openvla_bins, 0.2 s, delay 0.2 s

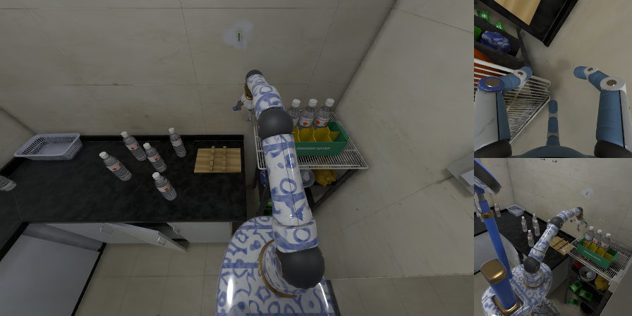R 59 -262 891, -5 23 97, -10 -97 23, 76, tips 0 -46 147, 40 23 147, -40 23 147. Base. Head 0 52. Camera 850, 0 -62 -78

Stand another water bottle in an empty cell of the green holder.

128 128 128 128 128 128 135 128 128 128 128 128 128 128 128 128 124 146 128 128 128
